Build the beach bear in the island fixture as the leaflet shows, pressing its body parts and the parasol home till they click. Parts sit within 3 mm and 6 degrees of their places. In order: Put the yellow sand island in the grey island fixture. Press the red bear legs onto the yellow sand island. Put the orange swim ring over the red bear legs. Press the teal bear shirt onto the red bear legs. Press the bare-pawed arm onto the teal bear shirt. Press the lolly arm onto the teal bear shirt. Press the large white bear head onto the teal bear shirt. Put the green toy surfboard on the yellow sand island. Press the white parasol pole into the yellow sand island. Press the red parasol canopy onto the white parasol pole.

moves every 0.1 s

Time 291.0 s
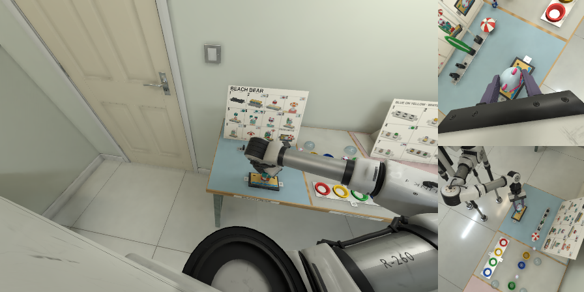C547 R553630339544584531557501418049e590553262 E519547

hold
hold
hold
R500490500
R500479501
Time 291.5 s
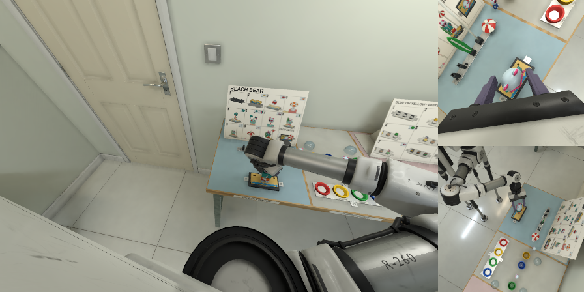C547 R553627339544584531557501418061e590553261 E519547

R500467505500502500497e498493497
R501463511499505501493e499501505
R501468522498511503500e496502522
R501479532497515504487
R500491537498517504500
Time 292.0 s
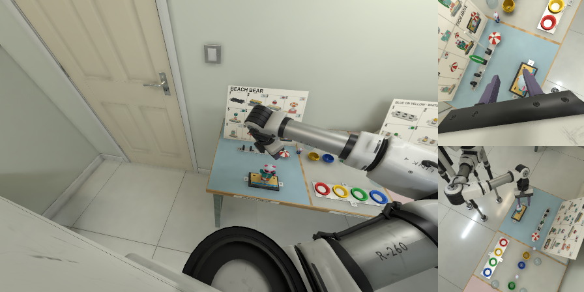C547 R553613350545587521542500409048e588551268 E519547

R499500538498518504493
R499505537498518504500
R499507537499517504495
R500508538500517505500
R500508538500518505494
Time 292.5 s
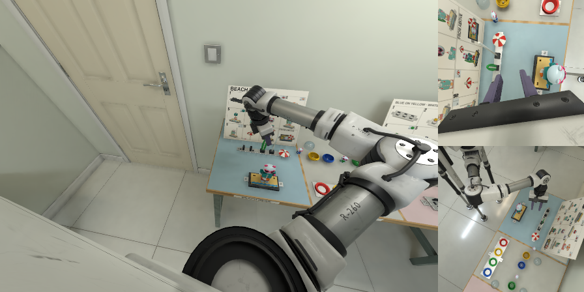C547 R553616369541591505512500401032e581555289 E519547

R499507538500518505500
R498508537500517504496
R500513534500515504500
R503518530501513503500
R505521518501509502500
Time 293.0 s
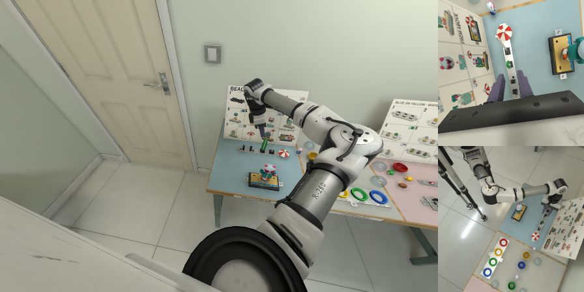C547 R553622386534594494485500401027e571562305 E519547

R505519507
R504512501
hold
hold
hold
R504505499500500501496
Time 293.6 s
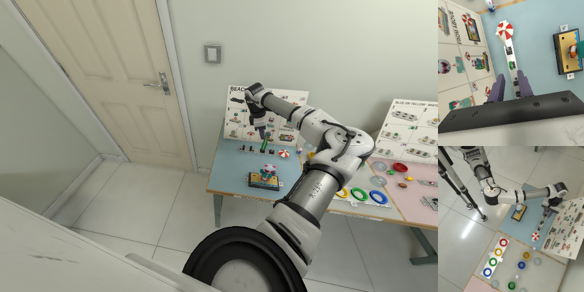C547 R554626386534594494483500401027e571564306 E519547

R507511498500500501493
R509516498
R508517498
R507514499
R504510499
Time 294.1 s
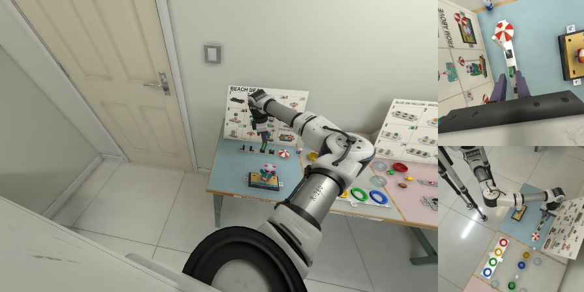C547 R558633386533594494483500401020e573568305 E519547

hold
R500502500
hold
R500500500500500500480
hold
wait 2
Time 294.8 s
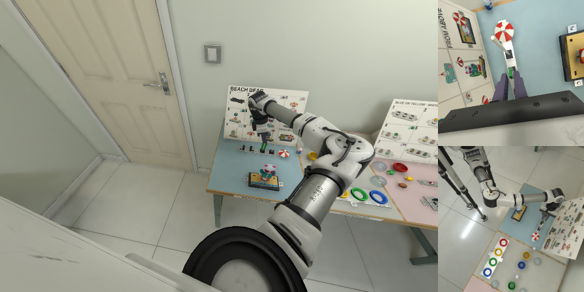C547 R558634385533594494483500401013e573568305 E519547

hold
hold
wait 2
R500490500
R499478499
R497467493
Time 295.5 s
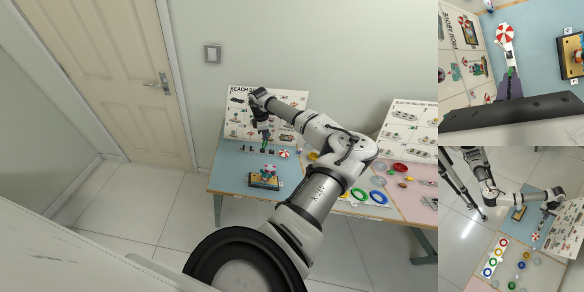C547 R558629385533594494483500401004e573566305 E519547

R493464484
R487475469
R481488456e517491474
R478498449e518497473
R477499448e514487473
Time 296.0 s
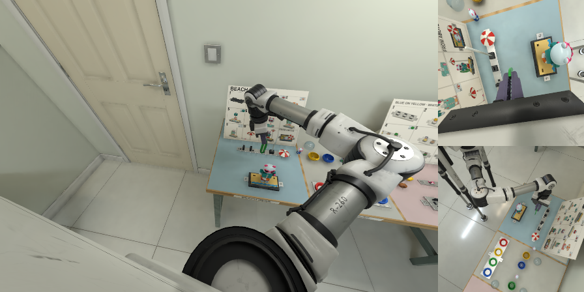C547 R550620366534594495484501401004e579560294 E519547

R477501448e509478474
R477503449
R481512457
R486522468
R492526482
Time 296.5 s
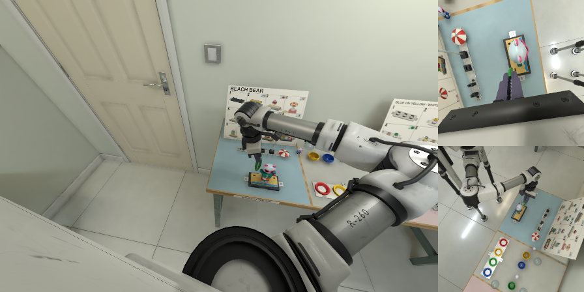C547 R541626345533594495483500401004e583554284 E519547

R496522493
R499513499
hold
R500501500500499500500
hold
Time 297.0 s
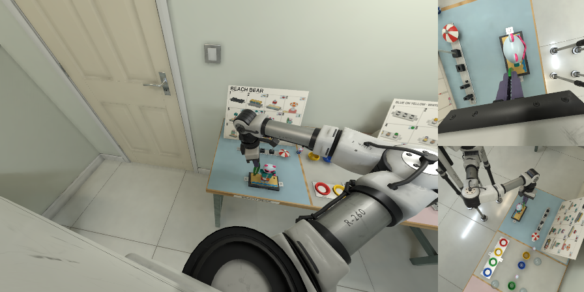C547 R540630345533594495484500401004e584557285 E519547

R500500500
hold
R500501500501500500500
R500502500501500499500
R500502500501500499500
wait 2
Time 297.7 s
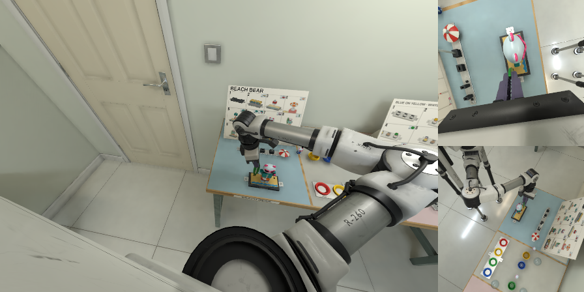C547 R540631345534594496484501401004e584557285 E519547

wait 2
R499501499
R499502499
R500503500
R500504500
R500505500
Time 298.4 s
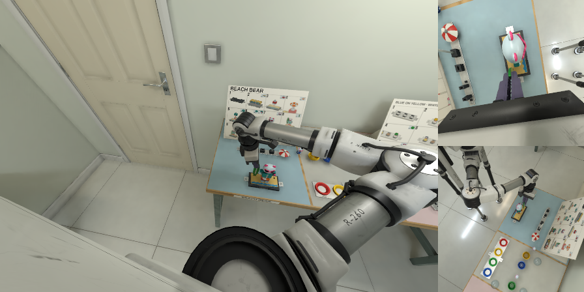C547 R540632344534594496484501401004e584558285 E519547

R499505500
R500503500
hold
hold
hold
R500503500
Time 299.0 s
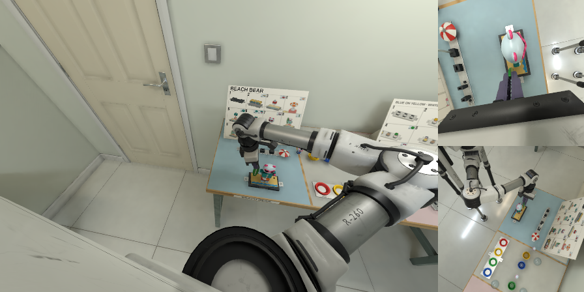C547 R540633344534594496484501401004e584558285 E519547

R500506500
hold
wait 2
R500500500500500500516
hold
hold
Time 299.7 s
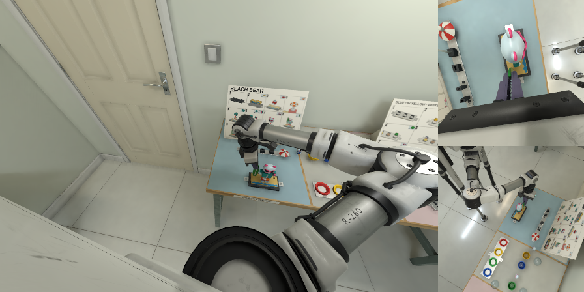C547 R540635344534594496484501401004e584559285 E519547

hold
hold
hold
hold
hold
R496490501
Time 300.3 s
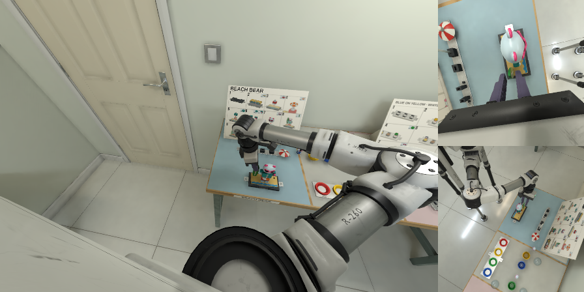C547 R540635344534594496484501401020e584559285 E519547

R494481504500499500500
R500474512500493500500
R509474520500488500503
R518479526500484500500
R523484528500482501504
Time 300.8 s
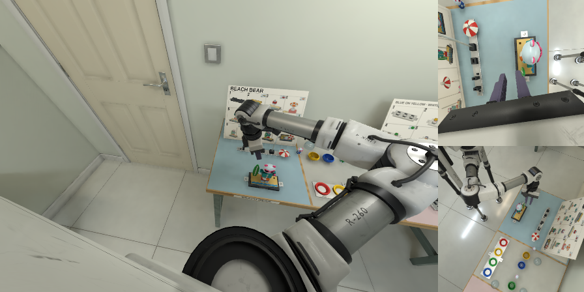C547 R542623352535594501498501400020e583554285 E519547

R525488528500482501500
R525488528500482500504
R525488528500482500500
R525487529500481500500
R525487528500481500500
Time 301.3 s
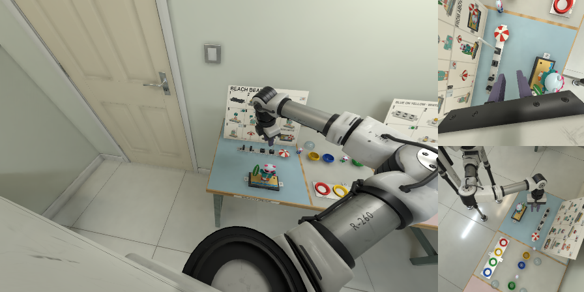C547 R556616367532594511534500406025e584553283 E519547

R524488528501481500503
R523489527501482500500
R522492526501484500500
R517501520500489499500
R511510512500494499500
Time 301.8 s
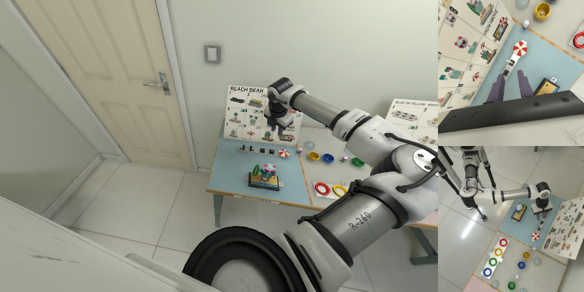C547 R566613379528594519556500417028e584555283 E519547

R505510505
R502504501501499500500
hold
R500500500
R501501501500500500497
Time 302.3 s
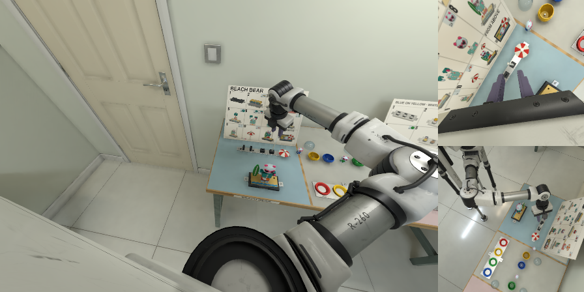C547 R567615380528594520558500419028e584557283 E519547

R504505503499500501500
R507509505499500501493
R509513507499500502500
R509515507
R506513504
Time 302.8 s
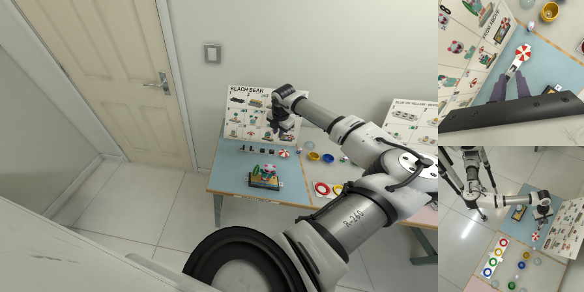C547 R571621383526595519558500419021e584560285 E519547

R503509502
R501505501500500500500
hold
hold
R500500500500500500479
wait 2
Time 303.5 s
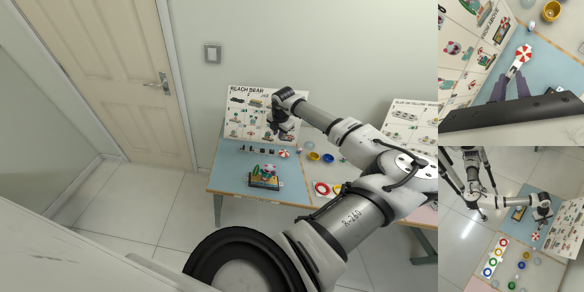C547 R572623383526595519558500419021e585562286 E519547

hold
hold
hold
hold
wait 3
R500489500
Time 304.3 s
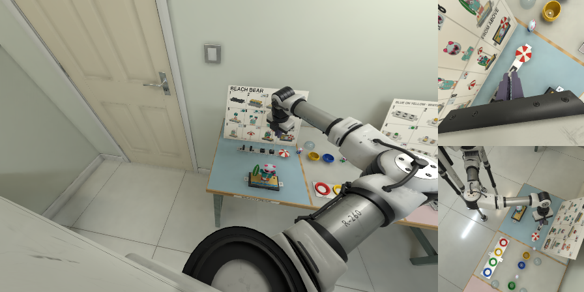C547 R572623383526595519558500419005e585561286 E519547

R500477499
R499464494
R497461486
R494471469
R491486454500500499500
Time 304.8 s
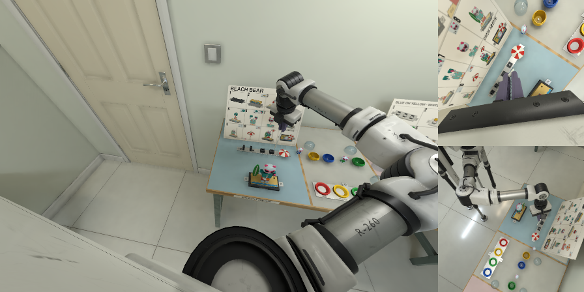C547 R570607375526595519558500419005e585553280 E519547

R489496445501500499500e514493453
R488499443e512496453
R488501443500500500500e509497453
R488504446500500499500
R490513454
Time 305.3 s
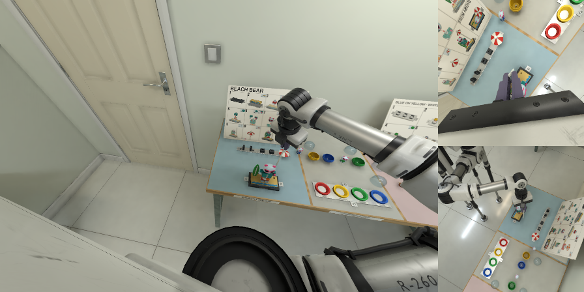C547 R565607349528594521558501419005e590550256 E519547

R493523466
R496527481
R498523493500500500500
R499513498
hold
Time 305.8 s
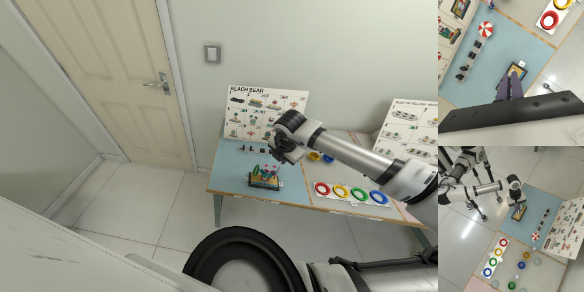C547 R563617340528594521558501419005e592554249 E519547

R500501500
hold
hold
R501501501
R502503501
R501504500
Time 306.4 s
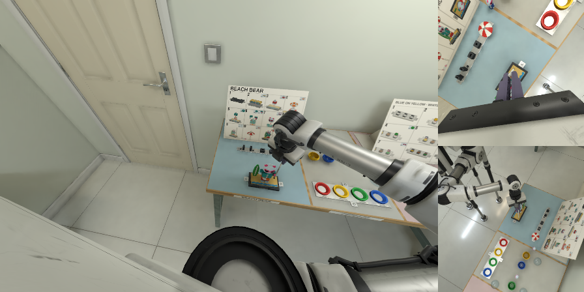C547 R563618340528594521558501419005e592555249 E519547

R500505500
R500505500
R500505500
R500503500
hold
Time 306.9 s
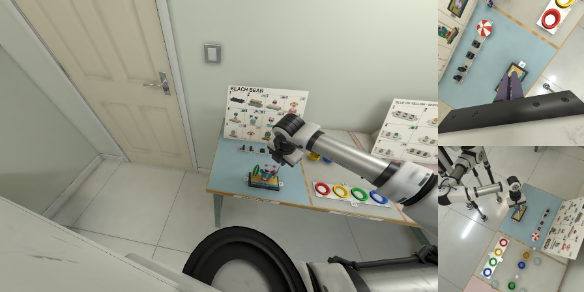C547 R563620340528594521558501419005e592556250 E519547

hold
R500502500
R500505500
R500507500
R500508500
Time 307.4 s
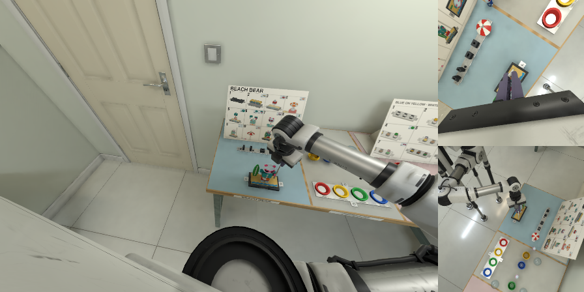C547 R563622340528594521558501419005e593556250 E519547

R501509500
R501511501
R501511501
R500510500
R500504500
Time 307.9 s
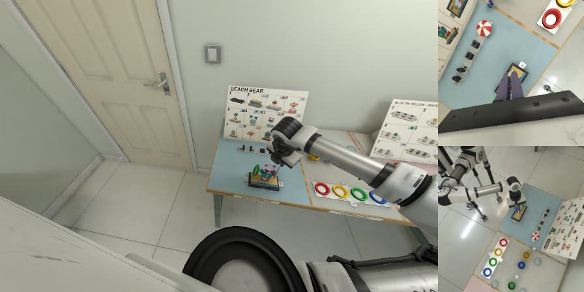C547 R563622341529593522558501419005e593557251 E519547

R500498500
R500497500
hold
R500498499
hold
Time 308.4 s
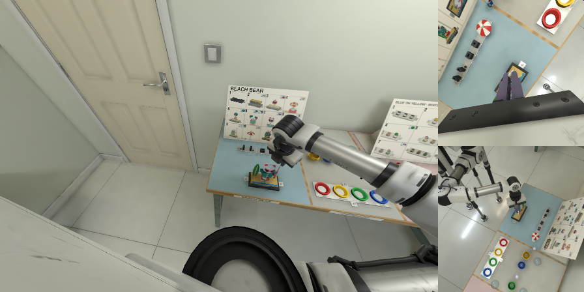C547 R563621340528594521558501419005e592556250 E519547

R500499500
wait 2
R500501500
R500502500500500500516
R500502500
hold
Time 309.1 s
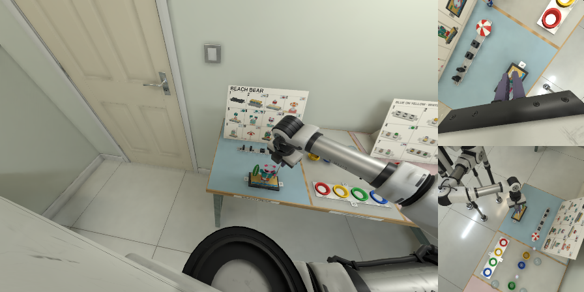C547 R563622340529594521558500419016e592556250 E519547

hold
hold
hold
R510502508501498498500
R521503518503495496506
R532505530505492494500
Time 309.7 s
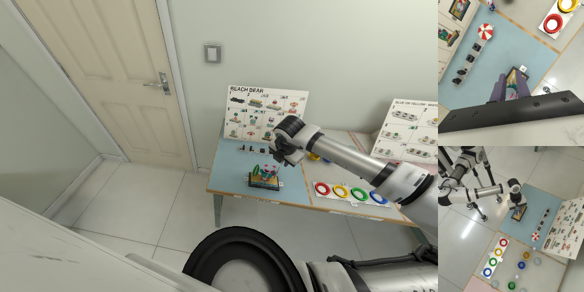C547 R567622344530592523561500421021e593557250 E519547

R536505540507491493510
R534506548508490492500
R528507553508489491513
R520513553508490492500
R514520548507492494500
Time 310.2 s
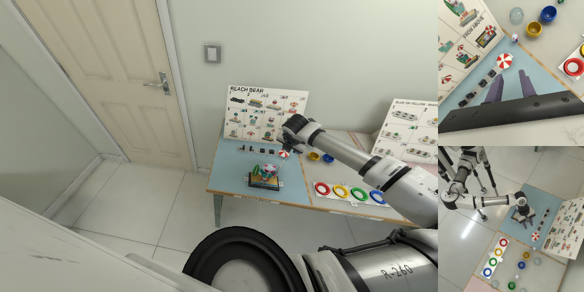C547 R582625364536585538572500431034e593563259 E519547

R510528537505494496500
R508533525
R506531514
R505524508
R502513504
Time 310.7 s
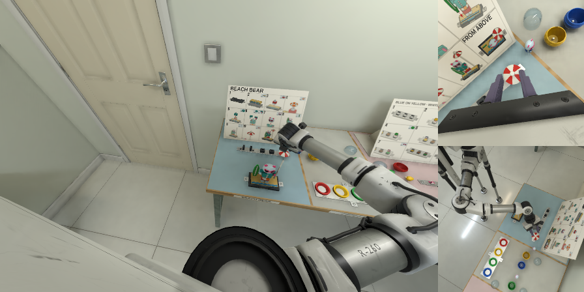C547 R586640379537581545577500436034e593573268 E519547

R501505501
hold
hold
R503506504500499500494
R507512507500499500493
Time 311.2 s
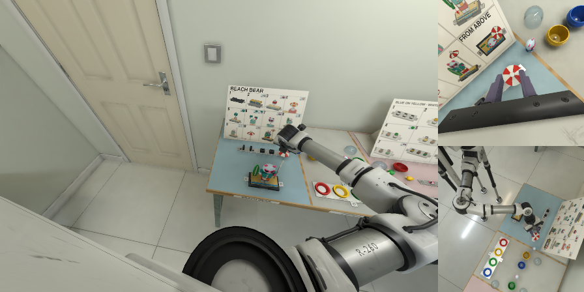C547 R587642380537581545577500436034e593575268 E519547

R507515507
R504512504
R501507502
hold
hold
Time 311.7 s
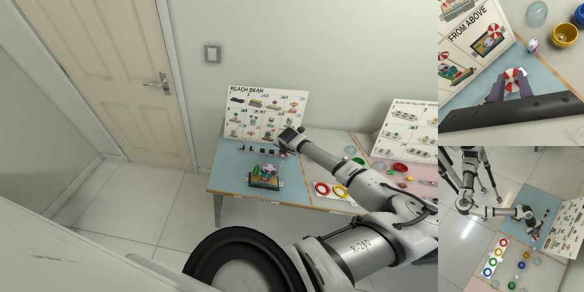C547 R589647382537581545578500437027e592578270 E519547

R500500500500500500473
hold
hold
hold
hold
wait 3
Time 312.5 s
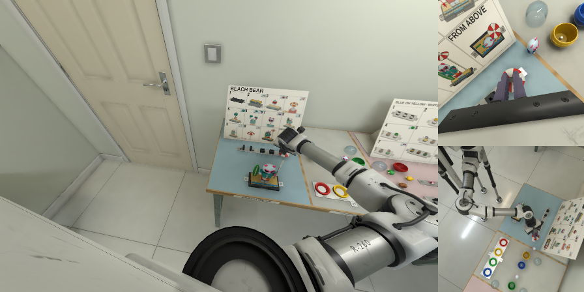C547 R589647382537581545578500437011e592578270 E519547

R500488500
R499475498
R495463488
R489459475e503471478
R485458465e503469470
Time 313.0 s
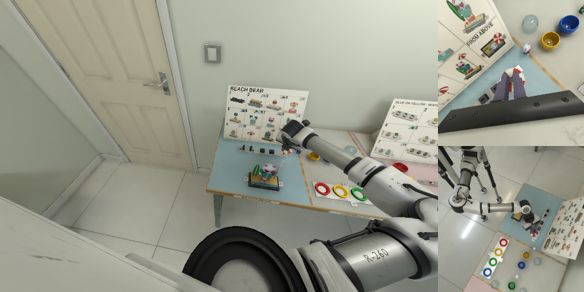C547 R586632375537581546578500437011e593570265 E519547

R482459460e502471465
R480461458e500472463
R480461458
R481461458
R482464461
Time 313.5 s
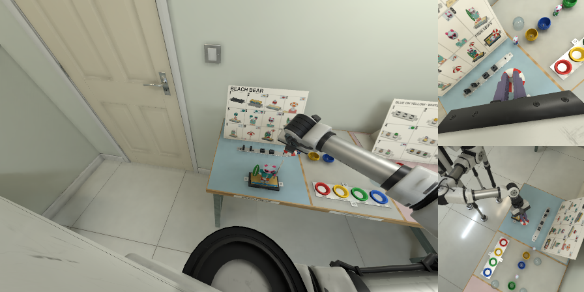C547 R577612354537581546578500437011e593556247 E519547

R486478470
R491493480
R495502490
hold
hold
hold
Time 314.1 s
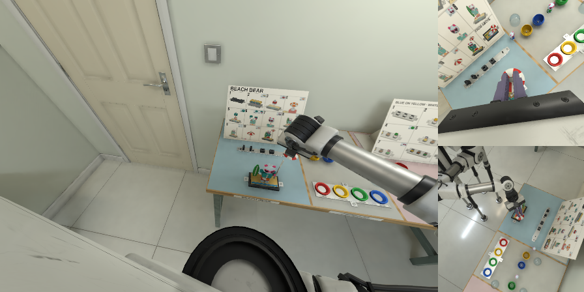C547 R573609347537581545577500437011e591552239 E519547

R496501497
R491501494
R487501492500500499500
R486502491
R487502492
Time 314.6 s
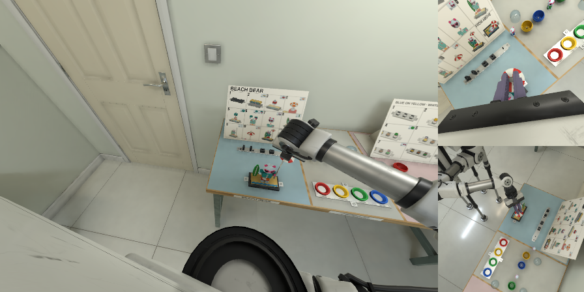C547 R568609344537581545577500437011e591552239 E519547

R490502493
R494501496
R497501498
R498503499
R499505499
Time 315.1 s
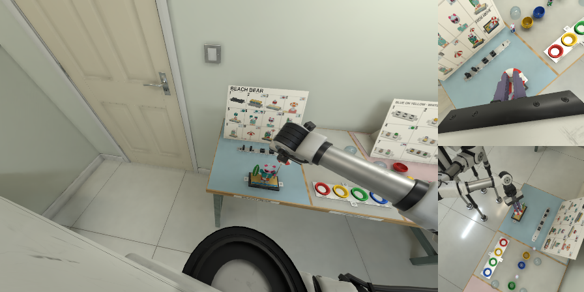C547 R565611342537581545577500437011e591552238 E519547

R500507500
R500507500
R500507500
R500506500
hold
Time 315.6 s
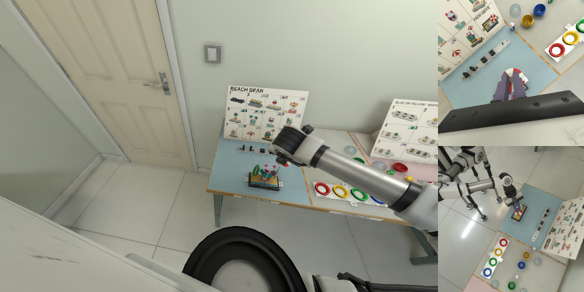C547 R565613342537581546577500437011e592553239 E519547

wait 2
R500505500
R500508501
R500510501
R501512500
hold
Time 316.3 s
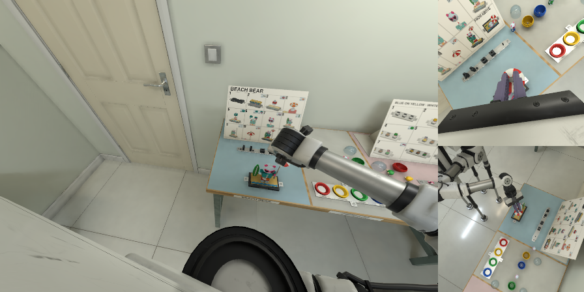C547 R565614343538580546578500437011e592554240 E519547

R501509500
R500503500
R500497500
R500495500
hold
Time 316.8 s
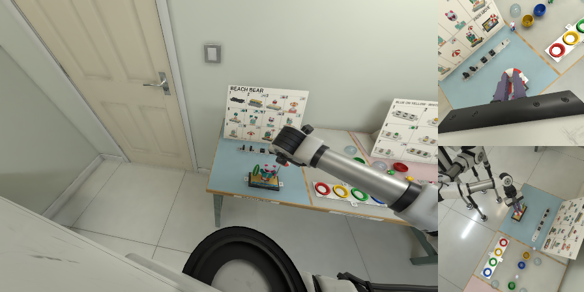C547 R565613342537581545577500437011e591553239 E519547

hold
R500499500
hold
hold
hold
R500501500
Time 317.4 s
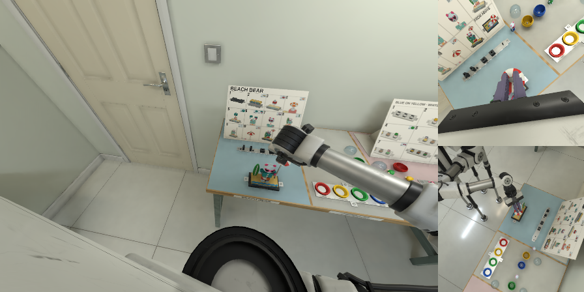C547 R565613342537581545577500437011e591553239 E519547

R500503500500500500516
hold
hold
hold
R500501499
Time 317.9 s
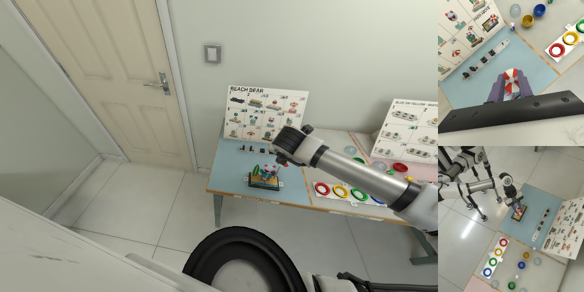C547 R565613342537581545577500437027e592553239 E519547

hold
hold
hold
R500492500
R501483499500500500507
R505473494
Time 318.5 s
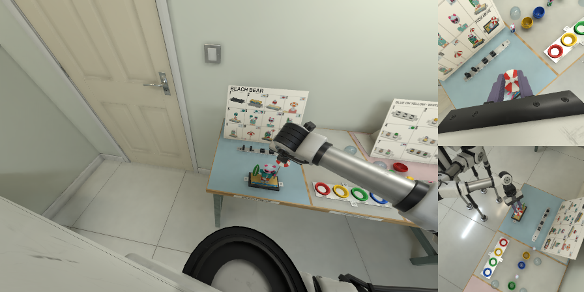C547 R565610342537581545577500437027e591552238 E519547

R510470487500500500526
R519475476
R526482467500500500525e488500447
R529487462
R528488464500500500513
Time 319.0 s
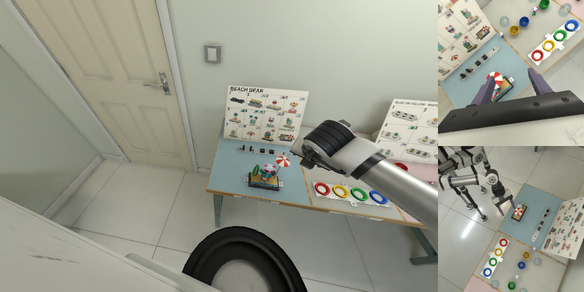C547 R577598327538581545577500437077e586550217 E519547

R524491470
R518494477
R510497487
R504499495
hold
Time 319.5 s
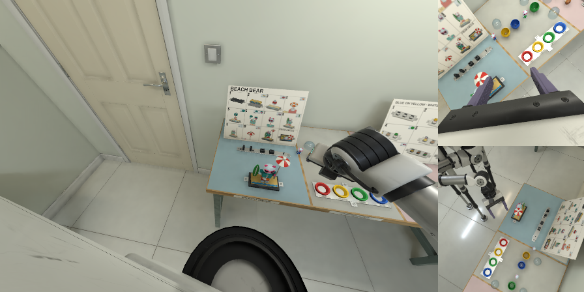C547 R583596319537581545577500437080e581554203 E519547

hold
hold
hold
hold
hold
